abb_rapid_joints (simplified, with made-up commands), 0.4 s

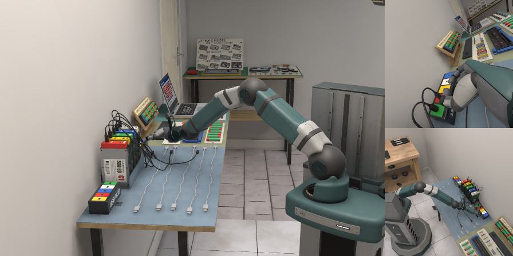R joints 91 49 80 -20 86, 84 -805 87, 59 -75 -31, -80 -58 -15, 8, tips 18 30 106, 18 64 108, 7 43 74. Torso joints 494. Base. Camera 1325 566 681, -72 -64 -29, -66 75 -2
MoveAbsJ [90.8,49.5,79.7,-19.6,85.8], v10, fine, tool0;
g_MoveTo 8.3;
Set_thumb [18.0,30.3,106.1];
Set_index [17.7,63.7,107.7];
Set_middle [6.6,43.5,73.9];
Set_torso [494.1];
Set_base [0.0,0.0,0.0];

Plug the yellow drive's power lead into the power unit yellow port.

MoveAbsJ [92.9,45.3,83.0,-14.6,70.0], v100, fine, tool0;
g_MoveTo 8.9;
Set_thumb [18.0,30.6,106.8];
Set_index [17.7,64.0,107.7];
Set_middle [6.6,43.5,74.1];
